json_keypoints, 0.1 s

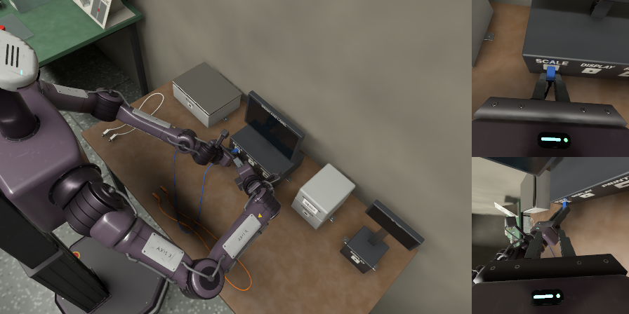R 559 -225 962, 35 81 -47, 12 -54 -83, 30. L 629 -123 851, 72 0 -70, 0 -100 0, 15. Base. Camera 36 -641 2069, 41 34 -85, 73 -68 8
{"right": {"points": [516.4, -321.6, 1019.1, 555.8, -211.3, 983.0, 561.6, -238.1, 941.5]}, "left": {"points": [542.9, -123.0, 935.3, 628.7, -140.4, 851.5, 628.7, -105.7, 851.5]}, "base": [0.0, 0.0, 0.000]}

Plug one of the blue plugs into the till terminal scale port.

{"right": {"points": [516.8, -321.3, 1019.0, 556.1, -211.0, 982.9, 561.9, -237.9, 941.4]}, "left": {"points": [542.3, -124.9, 935.6, 627.8, -149.1, 851.1, 627.7, -99.4, 851.5]}}
